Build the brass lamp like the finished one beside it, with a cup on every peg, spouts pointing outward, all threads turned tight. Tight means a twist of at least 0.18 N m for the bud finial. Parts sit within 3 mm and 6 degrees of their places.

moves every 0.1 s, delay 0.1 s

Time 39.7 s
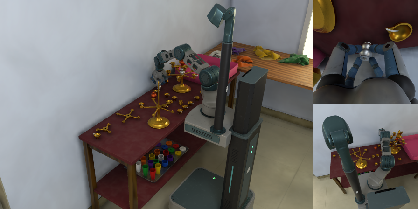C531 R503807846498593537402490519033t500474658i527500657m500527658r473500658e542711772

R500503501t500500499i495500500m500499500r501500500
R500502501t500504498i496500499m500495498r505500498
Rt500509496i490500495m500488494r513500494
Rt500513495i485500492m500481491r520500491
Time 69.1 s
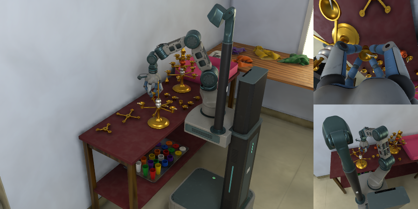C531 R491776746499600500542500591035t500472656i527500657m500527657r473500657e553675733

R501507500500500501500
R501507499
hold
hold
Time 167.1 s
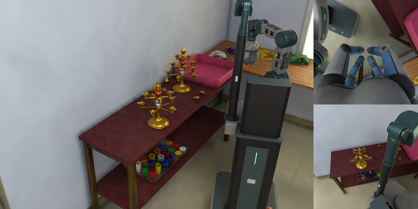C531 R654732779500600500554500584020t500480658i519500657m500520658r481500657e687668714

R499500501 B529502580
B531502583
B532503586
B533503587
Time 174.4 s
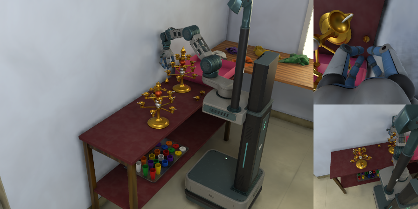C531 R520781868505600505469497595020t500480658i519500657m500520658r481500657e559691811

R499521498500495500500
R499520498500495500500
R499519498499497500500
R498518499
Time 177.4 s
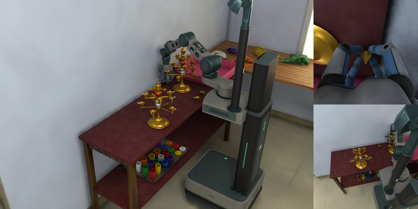C531 R519812868504600504484497599029t500478659i524500658m500526658r475500658e553706819

Rt500516491i478500488m500474487r523500488
Rt500524486i467500478m500463477r534500478
Rt500519490i473500484m500470483r528500484
hold
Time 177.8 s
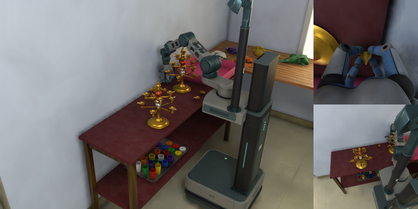C531 R519812868504600504484497599025t500480657i521500657m500524657r477500657e553706819

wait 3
R500499500
hold
R500499500
hold
hold
R499496500
R499493499500499500500
R499491499500498499500
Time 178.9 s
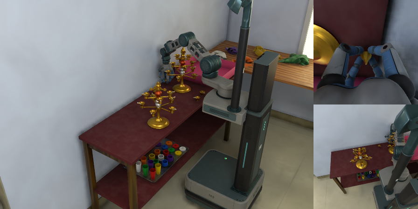C531 R519812868504600504484497599025t500479657i521500657m500524658r477500657e553705819

R499490499500496499500
R499488500500495499500t500520490i471501482m499467480r531501482
R500488500500495499500t500522488i467501479m499463477r534501479
R501488500500493499500t500525485i464501475m499460473r537501475
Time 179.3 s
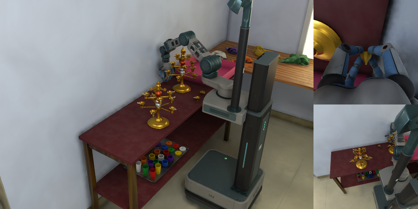C531 R519807868505600504478497598025t500479657i521500657m500524657r477500657e553703817

R501488499500492499500i464501475r537501475
R502487499500490499500i464501475r537501475
R503487499500488498500t500524486i464501475m499461473r537501475
R503486500500485498500i464501475m499461473r537501475
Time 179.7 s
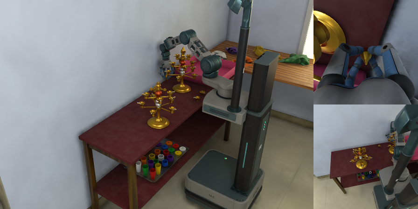C531 R520802867506600505465497594025t500480657i521500657m500524657r477500657e554700816

R504486500499483498500i464501475m499461473r537501475
R504485500499483498500i464501475m499461473r537501475
R504484499499485498500i464501475m499461473r537501475
R502482498i464501475m499461473r537501475
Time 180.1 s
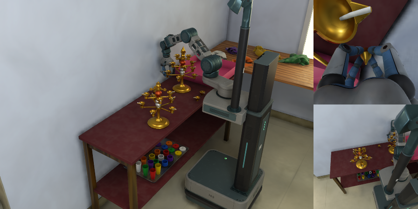C531 R521796867507600506444499583025t500480657i521500657m500524657r477500657e556697815

R499481497501501499500i464501475m499461473r537501475
R498479498501508500500i464501475m499461473r537501475
R498477498500512501500i464502475m499461473r537502475
R502473501500516502500i464502475m499461473r537502475
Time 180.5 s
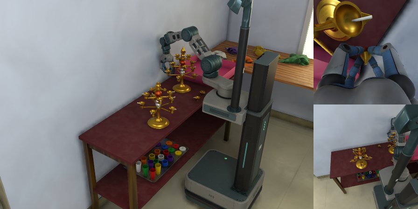C531 R521789866508600506444499583025t500480657i521500657m500524657r477500657e557693812

R503470503499518503500i464502475m499461473r537502475
R502467506498512502500i464502475m499461473r537502475
R501466505498505502500i464502475m499461473r537502475
R496470493499502501500i464502475m499461473r537502475
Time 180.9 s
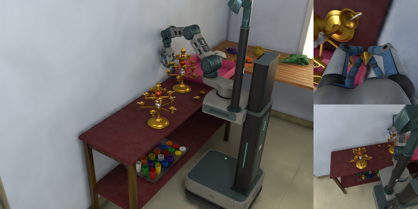C531 R522776867505600503463499593025t500480657i521500657m500524657r477500657e560690811

R490474477500500500500i464502475m499461473r537502475
R483472461500494500500i464502475m499461473r537502475
R481468454499487500500i464502475m499461473r537502475
R483467452498477499500i464502476m499461474r537502475
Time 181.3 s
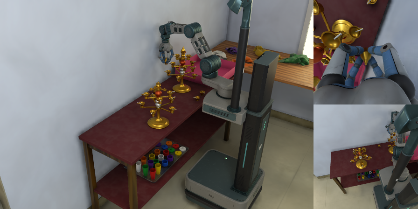C531 R516762857504600503459499591025t500480657i521500657m500524657r477500657e561684804

R484470453498467499500t500524487i464502476m499461474r537502475
R486473454498461499500i464502475m499461473r537502475
R488475455498459499500i464502475m499461473r537502475
R490477456498458499500i464502475m499461473r537502474
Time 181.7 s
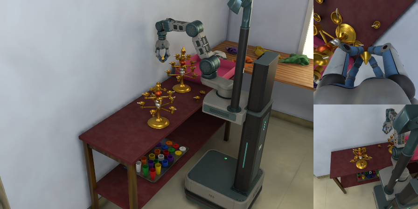C531 R510751839504600503426501567025t500480657i521500657m500523657r477500657e562677791

R491479457497457499500i464502475m498461473r537502474
R492481457497457499500i464502475m498461473r537502475
R493482458498456499500i464502475m498461473r537502475
R494484458498456500500i464502475m498461473r537502475
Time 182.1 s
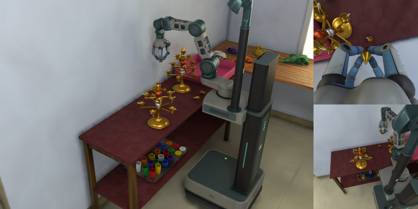C531 R506741819503600502400503503025t500480657i521500657m500523657r477500657e565673782

R495485459498456500500i464502475m498461473r537502475
R496486460498456500500i464502475m498461473r537502475
R496488459498456500500i464502475m498461473r537502475
R497489459499456500500t500523487i464502475m498461473r537502475
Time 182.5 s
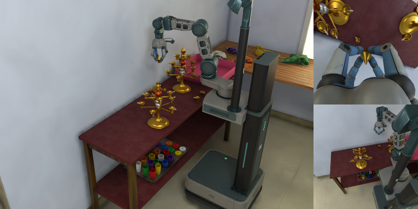C531 R503736803502600502415503448025t500480657i521500657m500523657r477500657e569671776

R499489459499456500500i464502475m498460473r537502475
R499490458499455501500i464502475m498460473r537502475
R499491458499455501500i464502475m498460473r537502475
R500492458500456501500i464502475m498460473r537502475
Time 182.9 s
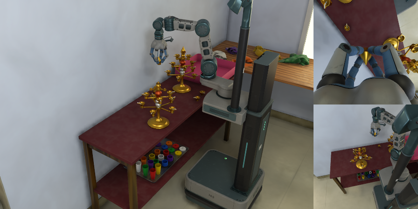C531 R502732785500600501464501407025t500480657i521500657m500523657r477500657e573669771

R501494458500456501500i464502475m498460473r537502475
R502495456500456502500i464503475m498460473r537502475
R502495456500456502500i464503475m498460473r537503475
R502496455500457501500i464503475m498460473r537503475
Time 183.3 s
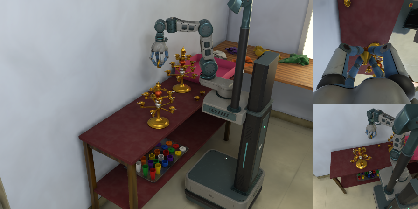C531 R502729765497600501536502407025t500480657i521500657m500523657r477500657e576669767

R502498453500457500500i464503475m498460473r537503475
R503499452500457500500i464503475m498460473r537503475
R503500450500458500500i464503475m498460472r537503474
R502502448500460499500i464503475m498460472r537503474
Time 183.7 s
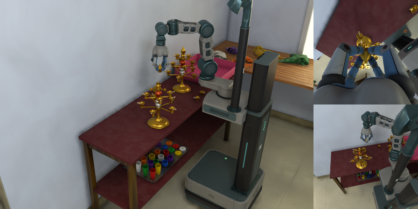C531 R503728744497600499585502447025t500480657i521500657m500523657r477500657e575668763

R500504448501461499500i464503475m498460472r538503474
R494505453500467499500i464503475m498460472r538503474
R490504462500474499500i464503475m498460472r538503474
R492503480500486499500i464503475m498460473r538503474
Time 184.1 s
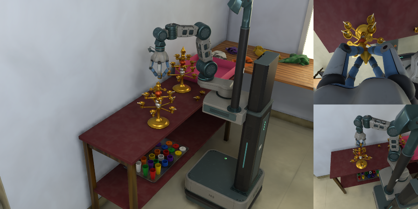C531 R502730723499600499600501497025t500480657i521500657m500523657r477500657e569669755

R497501494i464503475m498460472r538503474
Ri464503475m498460472r538503474
Ri464503475m498460472r538503474
R500500500499500500500i464503475m498460472r538503474
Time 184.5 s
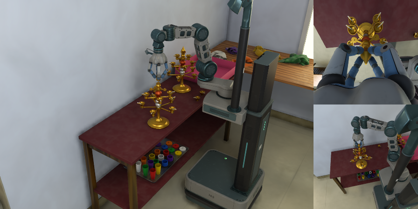C531 R500730720500600499600500505025t500480657i521500657m500523657r477500657e565670752

R500500500i464503475m498460473r538503474
Ri464503475m498460473r538503474
Ri464503475m498460473r538503474
Rt499522488i464503475m498460472r538503474
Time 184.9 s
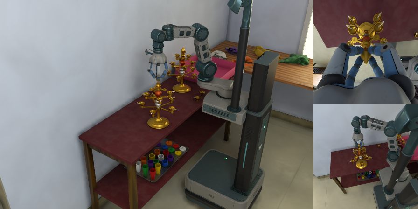C531 R500730720500600498600500505025t500480657i521500657m500523657r477500657e564670752

Ri464503475m498460472r538503474
Ri464503475m498460472r538503474
Ri464503475m498460472r538503474
R500500501i464503475m498460472r538503474
R500502501i464503475m498460472r538503474e497502504
R501504501499500499500i464503475m498460472r538503474e495502505
R501505501i464503475m498460472r538503474
R500506500500500499500i464503475m498460472r538503474
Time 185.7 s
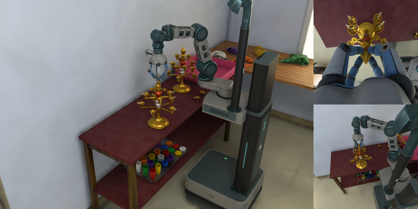C531 R500731720500600498600500505025t500480657i521500657m500523657r477500657e563671754

R500506500i464503475m498460472r538503474
R500506500501500499500i464503475m498460472r538503474
R500505500i464503475m498460472r538503474
R499502500500500499500i464503475m498460473r538503474
